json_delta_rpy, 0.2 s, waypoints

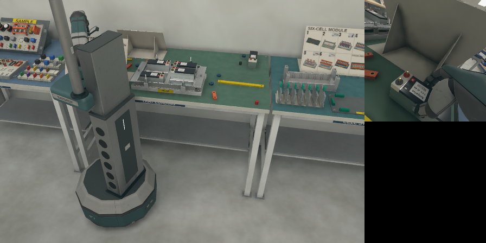R 398 -404 898, -28 -11 -95, -36 93 0, 48, tips 15 17 124, 21 80 125, 4 80 125. Base. Camera -1164 1079 1947, 39 -68 -63, -87 -49 -1

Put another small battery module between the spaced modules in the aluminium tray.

{"arm": {"position": {"x": 0.2, "y": 0.2, "z": 0.3}, "rotation": {"roll": -0.1, "pitch": 0.1, "yaw": 0.1}, "grip": 0.35, "thumb": {"thumb_x": 2.0, "thumb_y": 28.9, "thumb_z": -6.9}, "index": {"index_x": -0.9, "index_y": -22.2, "index_z": -4.0}, "middle": {"middle_x": 1.1, "middle_y": -11.7, "middle_z": -2.0}}, "base": {"forward": 0.1, "left": 0.0, "turn_left": 0.0}}
